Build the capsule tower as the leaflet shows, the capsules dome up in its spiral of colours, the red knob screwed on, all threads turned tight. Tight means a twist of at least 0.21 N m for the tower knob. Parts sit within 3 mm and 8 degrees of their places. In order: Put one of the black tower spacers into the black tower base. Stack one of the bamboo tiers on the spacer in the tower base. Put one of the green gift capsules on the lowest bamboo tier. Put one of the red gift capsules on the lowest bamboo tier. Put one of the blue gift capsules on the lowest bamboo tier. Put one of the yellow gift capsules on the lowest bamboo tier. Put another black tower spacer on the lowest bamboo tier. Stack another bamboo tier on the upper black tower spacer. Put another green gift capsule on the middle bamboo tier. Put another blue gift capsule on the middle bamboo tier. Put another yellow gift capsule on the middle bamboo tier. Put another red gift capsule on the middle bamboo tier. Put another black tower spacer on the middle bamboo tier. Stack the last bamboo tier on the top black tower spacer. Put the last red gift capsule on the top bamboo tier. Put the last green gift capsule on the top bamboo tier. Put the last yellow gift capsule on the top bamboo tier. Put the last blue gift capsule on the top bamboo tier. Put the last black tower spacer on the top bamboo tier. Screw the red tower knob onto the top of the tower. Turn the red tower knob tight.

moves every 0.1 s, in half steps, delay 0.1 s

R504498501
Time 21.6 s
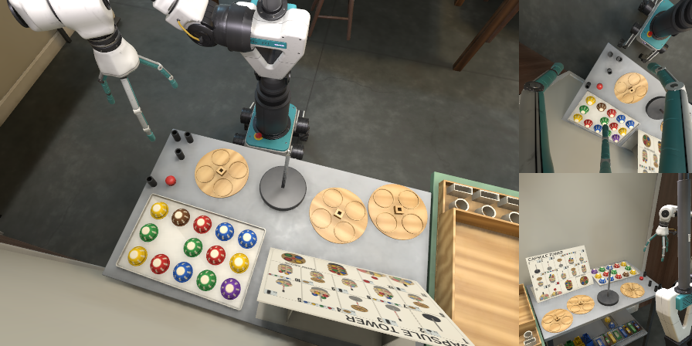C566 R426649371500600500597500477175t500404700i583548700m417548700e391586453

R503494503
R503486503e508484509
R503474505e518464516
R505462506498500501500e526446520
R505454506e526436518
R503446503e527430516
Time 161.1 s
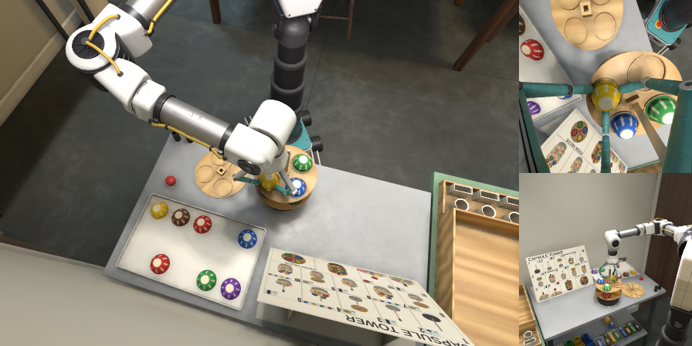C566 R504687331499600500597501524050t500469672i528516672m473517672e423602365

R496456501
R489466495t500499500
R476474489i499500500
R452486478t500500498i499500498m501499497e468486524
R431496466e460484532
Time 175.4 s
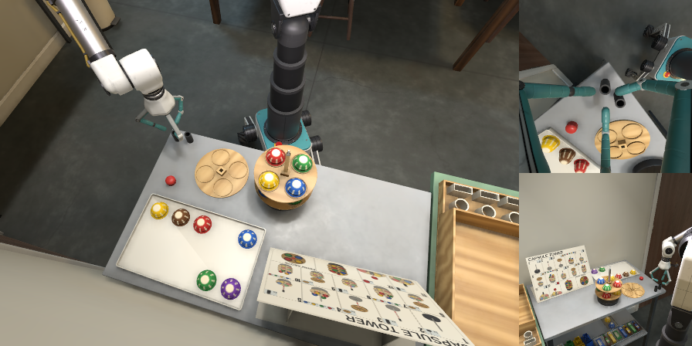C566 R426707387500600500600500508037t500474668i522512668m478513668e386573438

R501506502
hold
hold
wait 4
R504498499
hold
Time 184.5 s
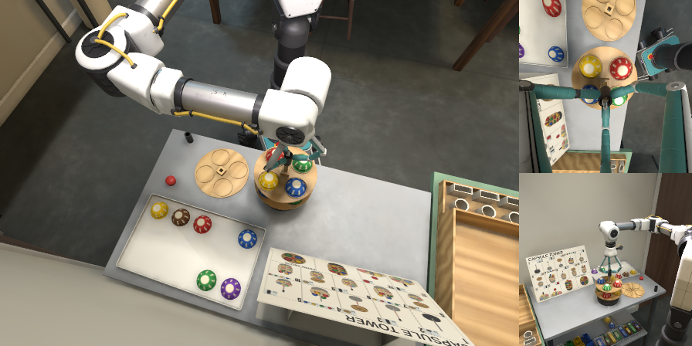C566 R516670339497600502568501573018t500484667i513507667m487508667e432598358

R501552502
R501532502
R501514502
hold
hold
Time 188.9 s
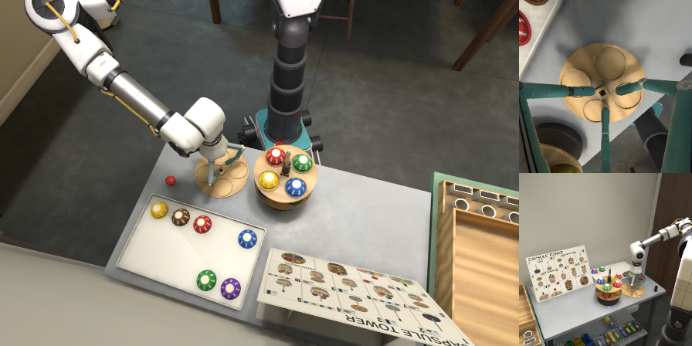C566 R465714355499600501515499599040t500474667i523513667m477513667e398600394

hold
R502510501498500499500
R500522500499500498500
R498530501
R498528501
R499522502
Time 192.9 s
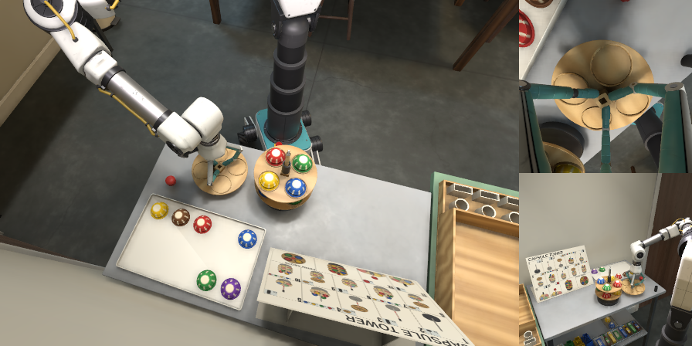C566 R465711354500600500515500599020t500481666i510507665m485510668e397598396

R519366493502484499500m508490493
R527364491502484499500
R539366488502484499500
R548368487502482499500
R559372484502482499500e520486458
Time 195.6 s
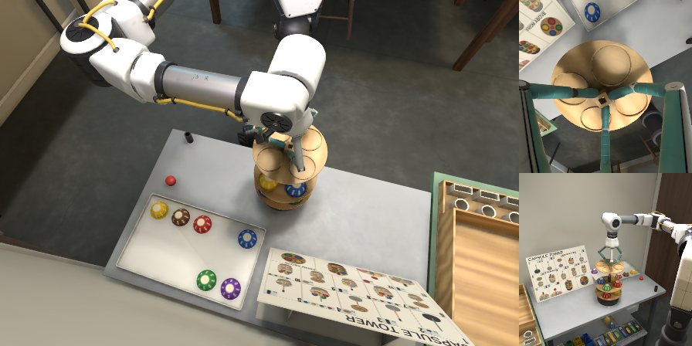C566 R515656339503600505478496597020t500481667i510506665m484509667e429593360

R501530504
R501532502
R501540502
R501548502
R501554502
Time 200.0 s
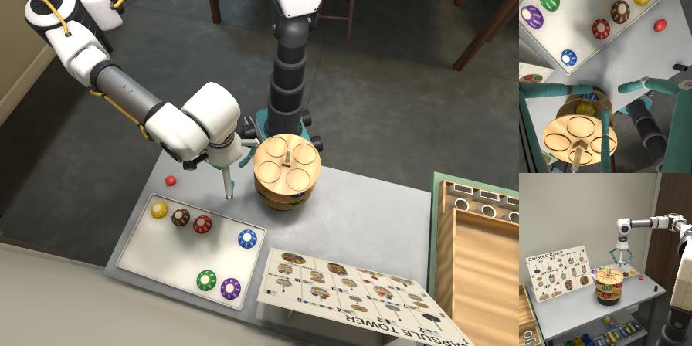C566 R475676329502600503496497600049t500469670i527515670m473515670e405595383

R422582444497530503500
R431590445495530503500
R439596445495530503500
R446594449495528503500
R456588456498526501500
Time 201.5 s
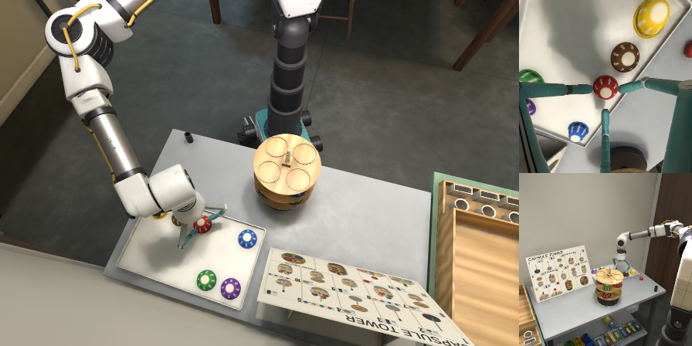C566 R453712310500600500531500595049t500469670i527515670m473515670e408605380

R501554502
R501542502
R501528504
hold
R501506504
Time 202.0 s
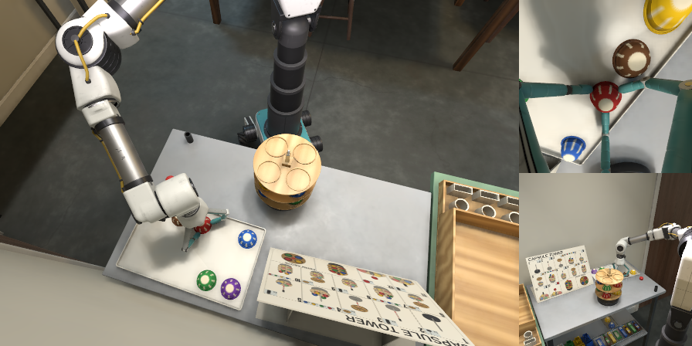C566 R453721310500600500531500595050t500469670i527516670m473516670e411609379

Rt500503499i497498499m504498499
R501506504t500506498i493496498m507496498
Rt500509496i490494496m510494496
Rt500508497
R501502504
R501496504
R501486504
R501474504
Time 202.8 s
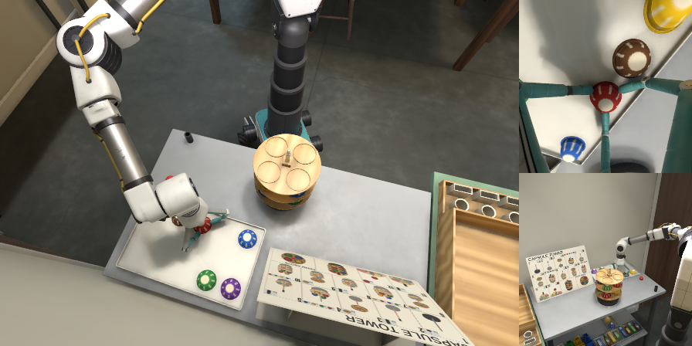C566 R453721310500600500531500595048t500470669i527515669m473515669e411609379

R501468502
hold
hold
hold
hold
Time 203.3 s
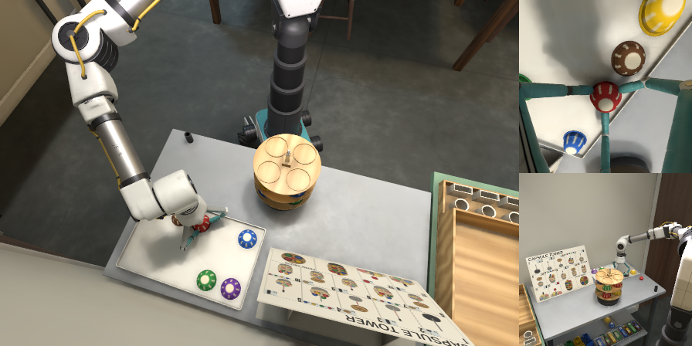C566 R453717310500600500531500595048t500471669i527516670m473515670e410608380

R501474502
R505450504t500507498i489495496m511495496
R515426506500506500500
R530418513500514500500
R548408520502524501500e494470498
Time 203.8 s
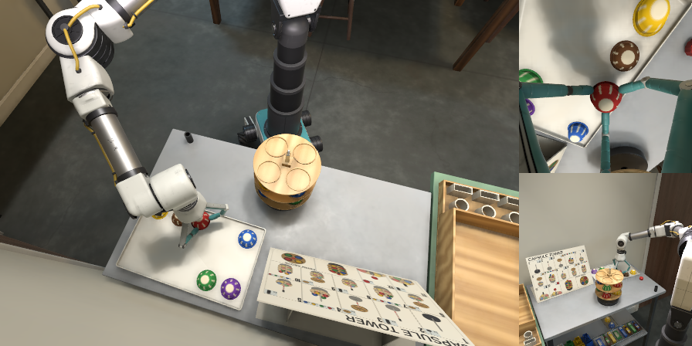C566 R454709310500600500532500595048t500471669i527516670m473516670e408605380

R565404529502530501500e497470495
R574402532502534501500
R580404533500536500500
R582404534500538500500
R584406534502538501500
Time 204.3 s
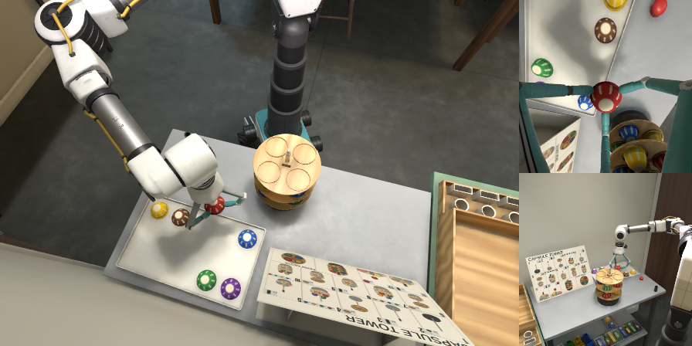C566 R468689316500600499554500584048t500471669i527516670m473516670e408599380

R587410538502538501500
R591416539502538501500
R594424542502538501500
R596436542502538501500
R590456541502532501500e538490461
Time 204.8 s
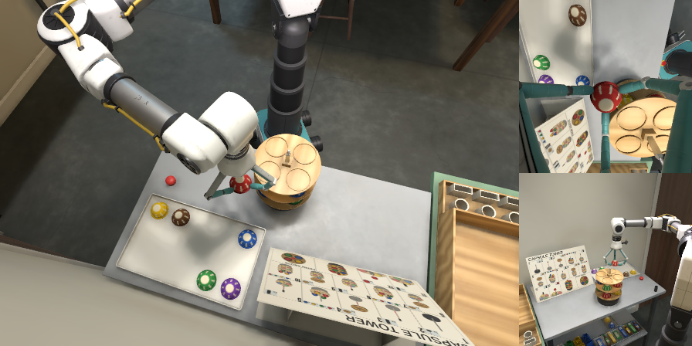C566 R490669325499600500578500563048t500471669i527516670m473516670e415596371

R579472535500526500500t500506498m512496496e534498468
R556492529500516500500e523502479
R540506522501508498500e513508489
R521510512
R510506507
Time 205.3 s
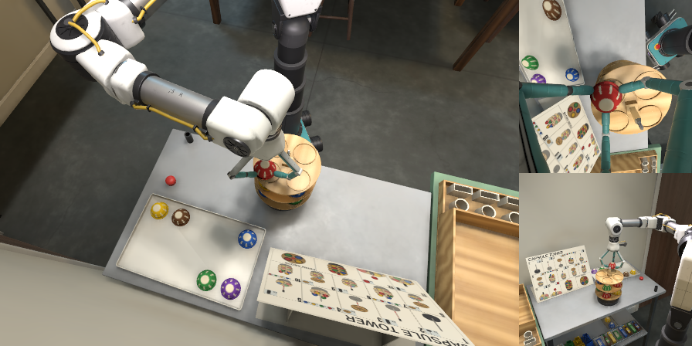C566 R501667330500600500585500553048t500471669i527516670m473516670e420596366

hold
hold
R501498502
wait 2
R507510504
R512522508498502501500
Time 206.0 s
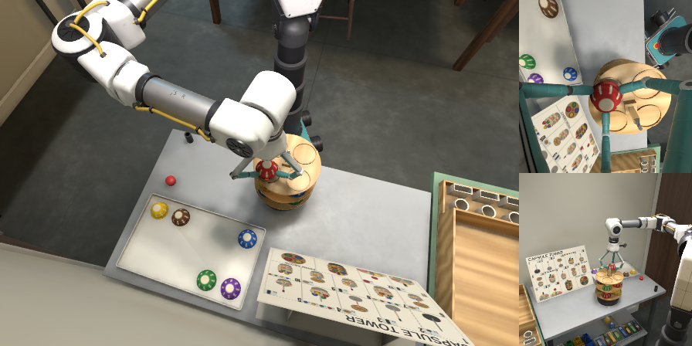C566 R502668331500600501585499553048t500471669i527516670m473516670e421597366

R512528508
R509522507i488496496
R505512504
hold
R501500502
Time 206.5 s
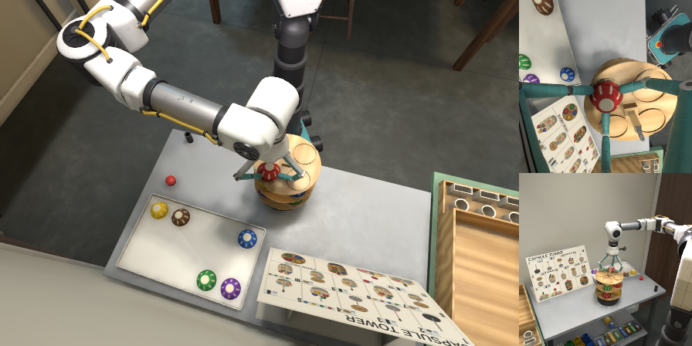C566 R504673331500600500585500552048t500471669i527516670m473516670e422598365

hold
hold
Rt500505499i488495495
hold
Rt500502499i494497498m506498498
Rt500500499i500500501m501500500
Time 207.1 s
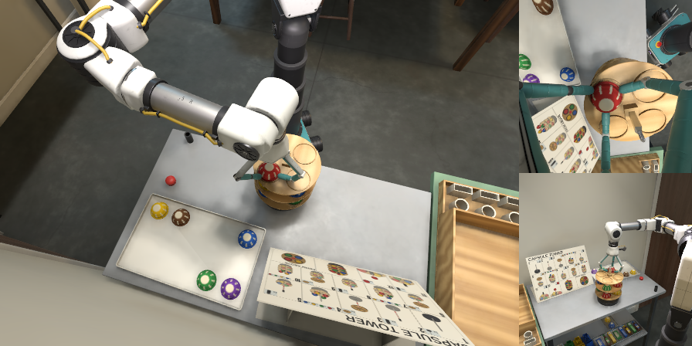C566 R504673331500600500585500552049t500471669i527516670m473516670e422599365

R501486502t500499502i501501503m499500503
R501466502t500500503i501501503m499500503
R500452500t500499503
R498452499t500499502i500499500
R492462498t500498501
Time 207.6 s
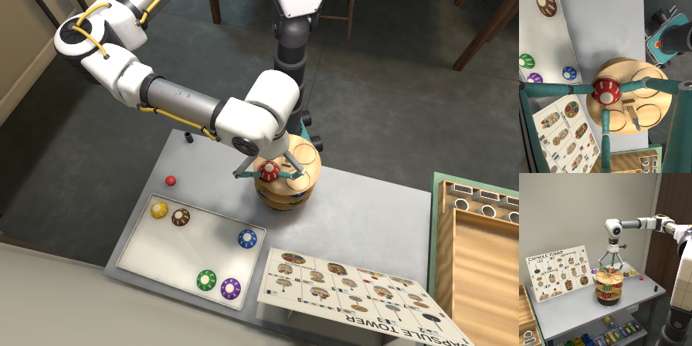C566 R503668331500600499585500552051t500470672i529517673m472517673e422597365

R488472492
R474484480500502500500t500500498i499499498m501499498
R458496465500504500500
R443514446500508500500t500500498
R431532428500510500500i500500499m500500499
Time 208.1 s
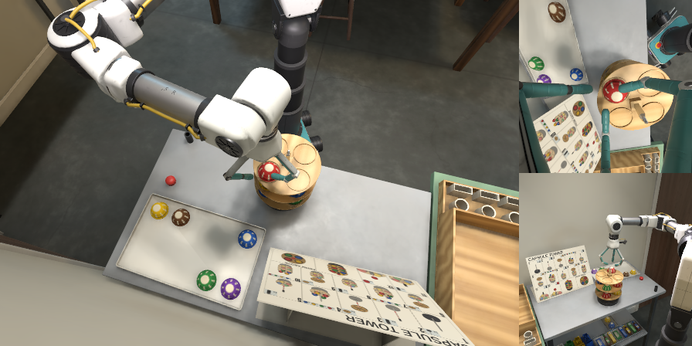C566 R497665325500600500586500550049t500469671i527516671m473516671e419595368

R426546416500514500500
R428556409499514502500
R431562407499516502500
R437566407498514501500
R439568408498516501500
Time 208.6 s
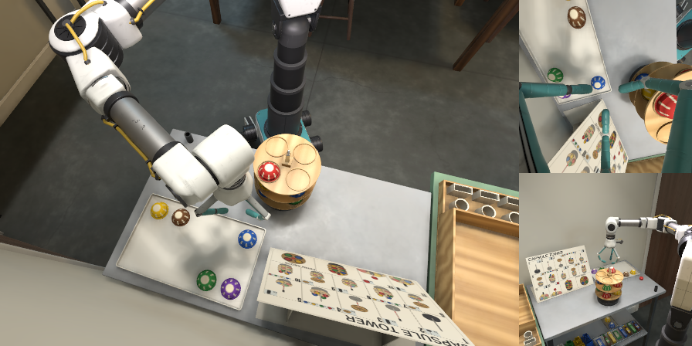C566 R482676307500600501591500542050t500469670i527516670m473516670e418598368

R439570408496516501500
R441570408496516501500e536522475
R441572408498516501500
R445572409498516501500
R447574410498516501500
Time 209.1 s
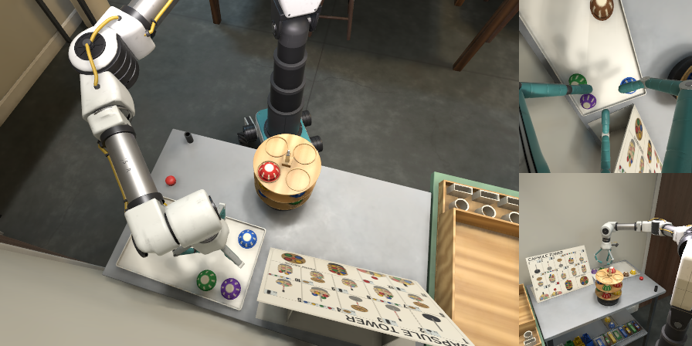C566 R468694284500600501596500529050t500469670i527516670m473516670e428604362

R452570420496514501500
R461562433496512501500
R472550452496508501500
R484540475
R495528490498502501500
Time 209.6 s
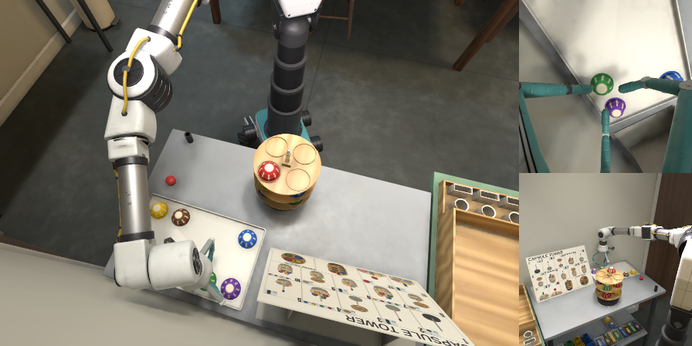C566 R459707270500600501598500522050t500469670i527516670m473516670e441610356

R500516500
hold
hold
R501496502
hold
hold
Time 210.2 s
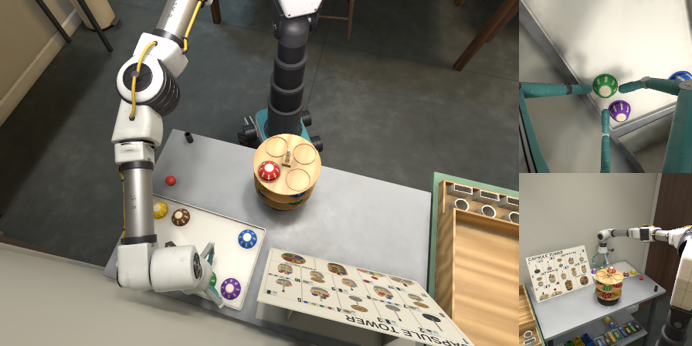C566 R459710269500600500598500521050t500469670i527516670m473516670e444612355

hold
hold
hold
R502494507
hold
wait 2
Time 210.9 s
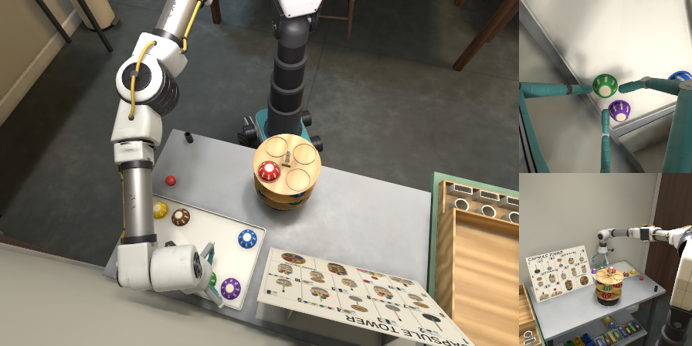C566 R459710270500600500598500521050t500469670i527516670m473516670e444612355

hold
R501512504
R498528506
R498544506
R500546506
R500540506500500500500
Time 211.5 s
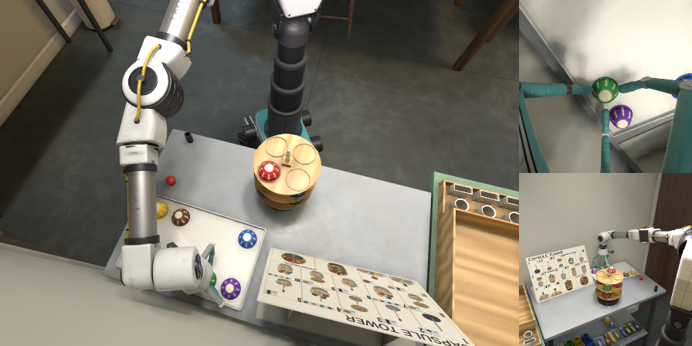C566 R458715270500600500598500521050t500469670i527516670m473516670e446614355

R503530505
R501522504
R503514505
hold
Ri499500500
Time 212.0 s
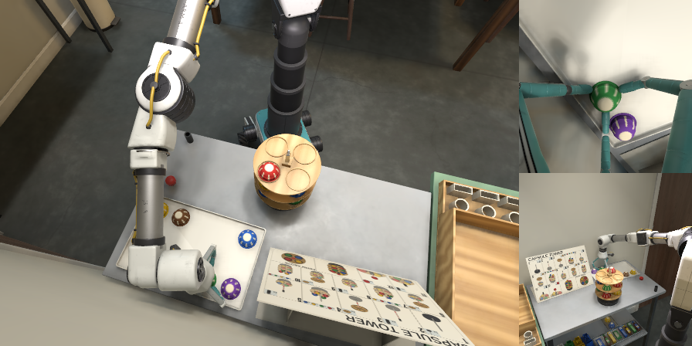C566 R458721270500600500598500521050t500468670i528516670m473516670e451618354

Rt500502500i498499500m501499500
Rt500505498i494497498m505497498
hold
R501498504t500505498m505497498
R501490504t500505498i493496498m506496498
R501478504t500506498i492496498m507496498
R501468504i491495497m508495497
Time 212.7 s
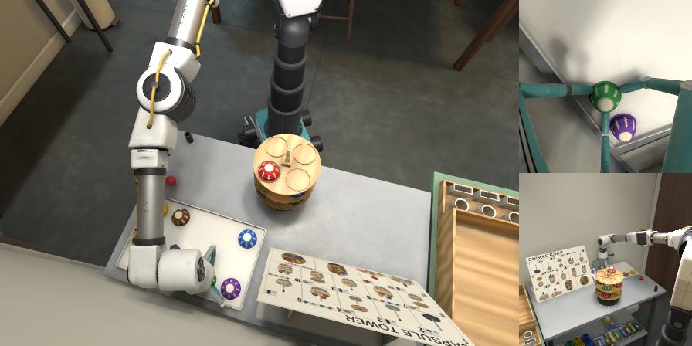C566 R459721270500600500598500521049t500470668i527516669m473515669e451618355

R503470505t500507497i491494496m510495496
hold
hold
Rt500507498i490494496m511494496
hold
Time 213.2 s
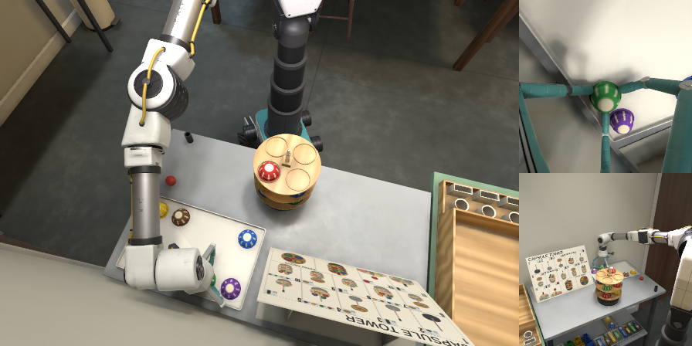C566 R459718270500600500598500521048t500470668i527516670m473516670e448616355

R501492504
R501474504
R502452507
R505436518500496500500
R511432534500492500500
R518428561500484500500
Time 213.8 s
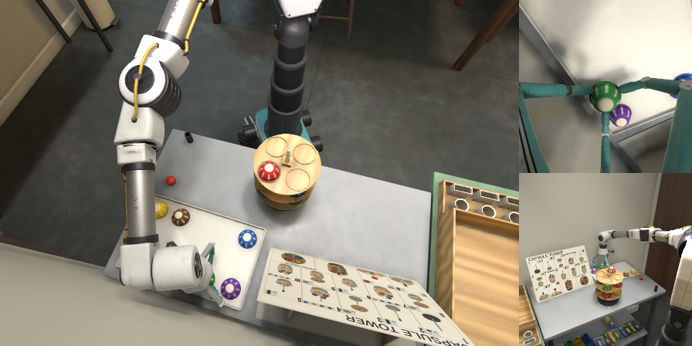C566 R459711270500600500598500522048t500470668i527516670m473516670e443613356

R524424584501480498500
R529420600501476498500
R534420607502474499500
R536422608502472499500
R537424609502472499500
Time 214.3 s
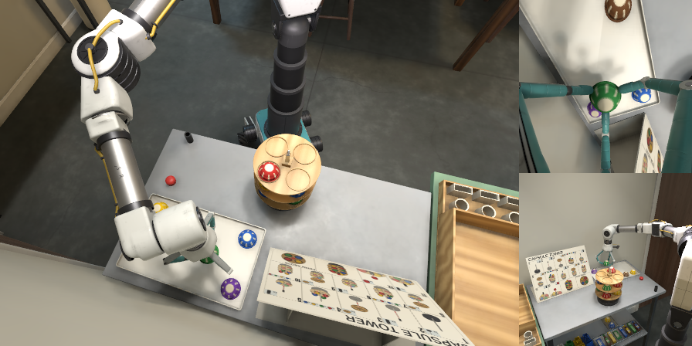C566 R464694289500600499593501538048t500470668i527516670m473516670e420603368

R537426609502472499500
R539426609502472499500i489494495m511495495
R542428608504472501500
R544430608504474501500
R546432609502474501500
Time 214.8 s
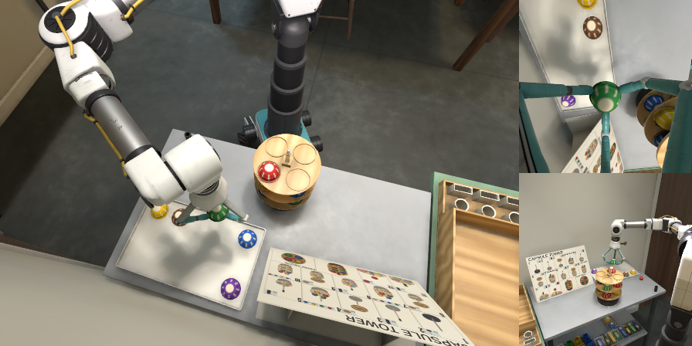C566 R471680311500600499584501555048t500470668i527516670m473516670e411598376

R550434608502476499500
R556438610502476499500
R563444608502480499500
R573452602502484501500e507488490
R584464597502490501500t500506499m512495495e520490473
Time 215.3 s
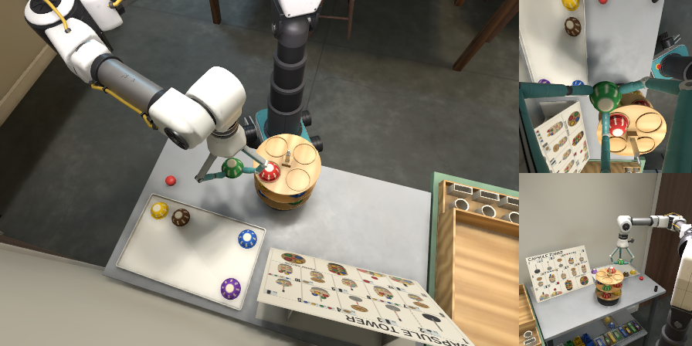C566 R482666334500600499572501569048t500470668i527516670m473516670e406594380

R597482582502500501500e540502453
R603498563502512499500
R595512540502520499500
R578522525502522499500
R553524511502518501500
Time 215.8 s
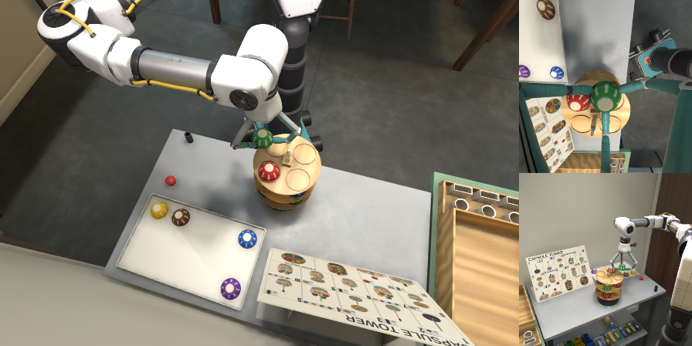C566 R502663350500600499574500568048t500470669i527516670m473516670e416595370

R532522505501512498500
R515516500
R504510501
R502502501500500500500
R501500502
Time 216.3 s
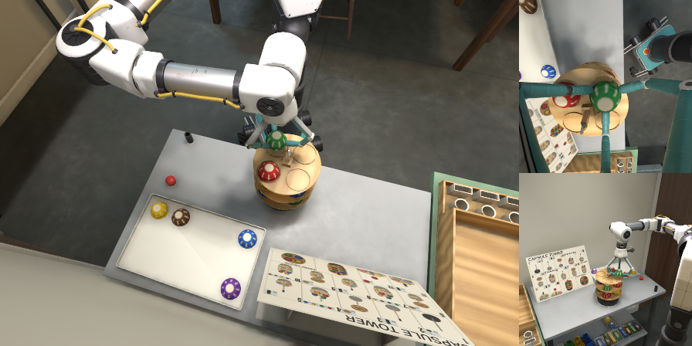C566 R509668351501600500579499561048t500470669i527516670m473516670e422598366

hold
hold
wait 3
R502498501
hold
hold
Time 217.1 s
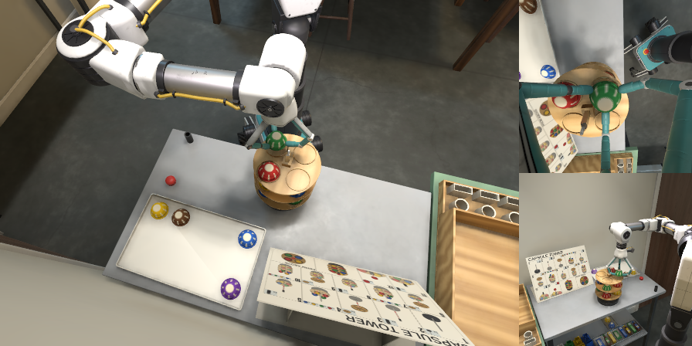C566 R509668351500600500579499561048t500470669i527516670m473516670e422598365

hold
R504512501499500502500
R506524500i489495495m512496495
R506530500
R504524499
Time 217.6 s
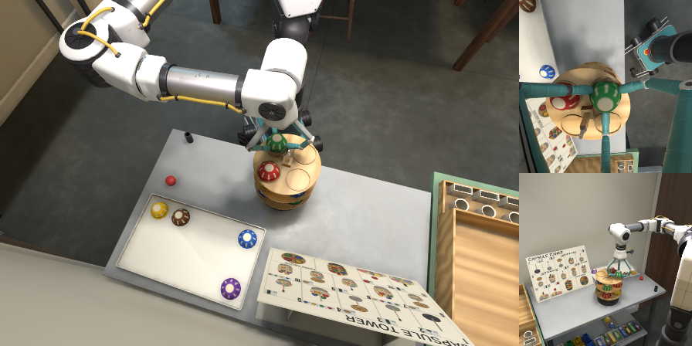C566 R510672351500600500579500561048t500470669i527516670m474516670e423600365

hold
R499504502
hold
hold
hold
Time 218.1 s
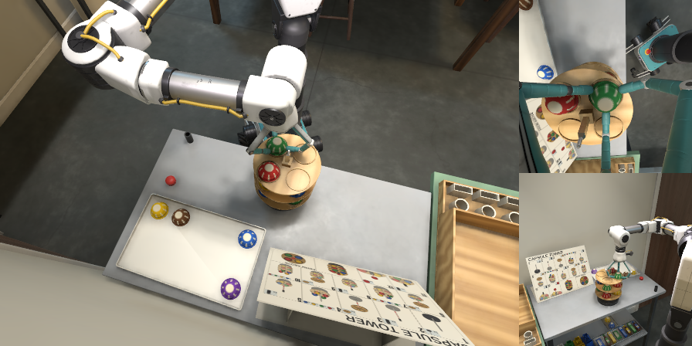C566 R510674350500600500579500561048t500470669i527516670m474516670e423601365

Rt500504498i491496496m509497496
Rt500501500i497499499m503499499
R501494502t500500502i500500502m500500502
R501476504t500499503i501500503m499500503
R501456504i501500503m499500503
R499448504
R494454505500498500500t500499501
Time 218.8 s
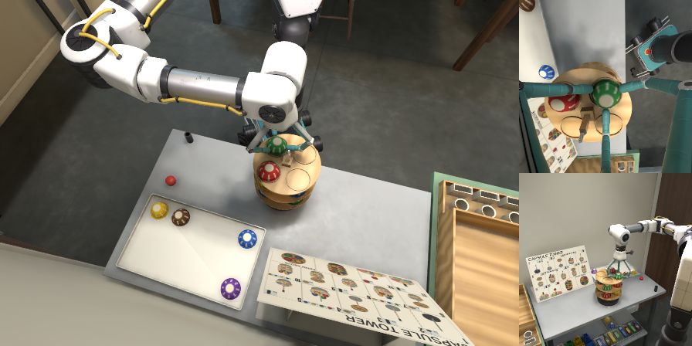C566 R510669350500600500579500561051t500469672i528516673m473517673e423599365

R482464503500492500500
R468472501500486500500t500499500i499500500m500499500
R438486497500476500500t500500497i499499497m500499497
R411498491500470500500
R388516482500466500500t500501499
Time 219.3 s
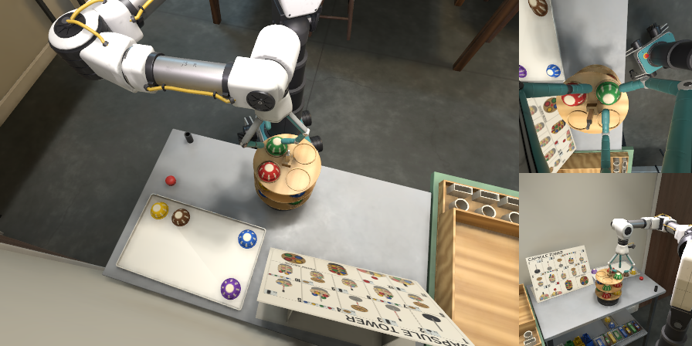C566 R504663350500600500574500567051t500468672i528516672m473516672e418596369

R378528475500468500500
R378540469499472502500
R379548465499476502500
R384554462499478502500
R384558461498480501500
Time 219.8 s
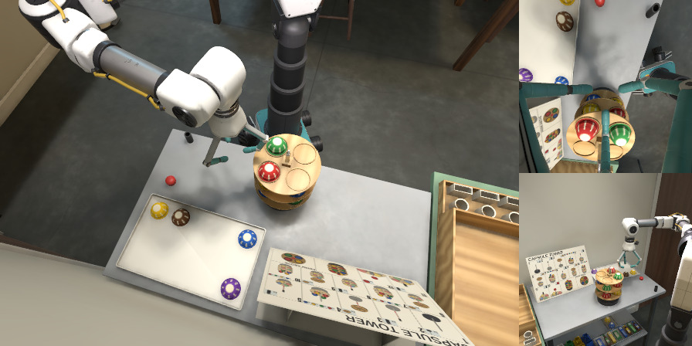C566 R478670344500600500557500582050t500469671i527515670m473516670e401594387

R386562461498482501500
R388562462498482499500
R390564462500484500500
R390564462500484500500
R389566460498486501500
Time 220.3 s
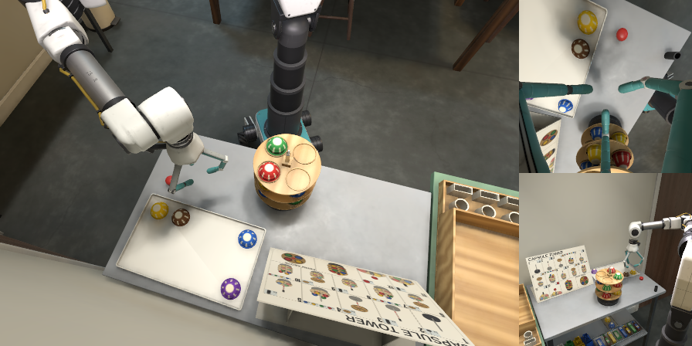C566 R451685334500600501544499590050t500469671i527515670m473516670e394592400

R391566460498486501500
R393568461498486501500
R398568464498486501500
R411562468498488501500
R430554476498490501500e507508483
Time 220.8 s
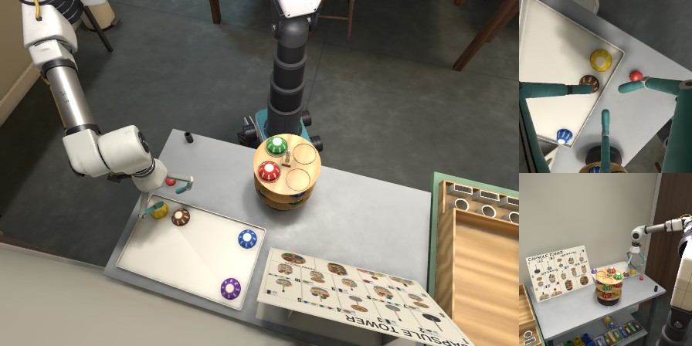C566 R427701325500600500534500594050t500469671i527515670m473516670e394594401

R454544485e509510484
R476532491
R492520500
R499510502
hold
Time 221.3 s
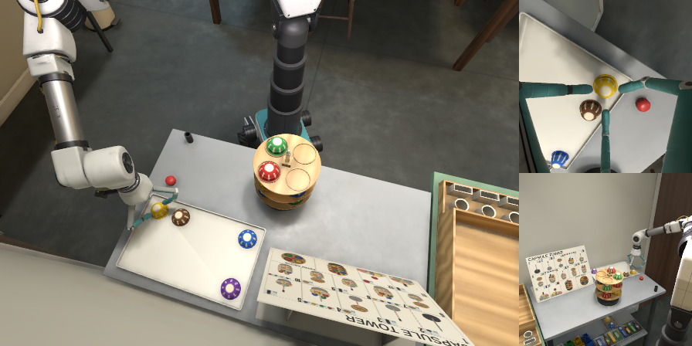C566 R418709322500600500531500595050t500469671i527515670m473516670e395595399

hold
hold
R503516503500498500500
R503532503
R503544503
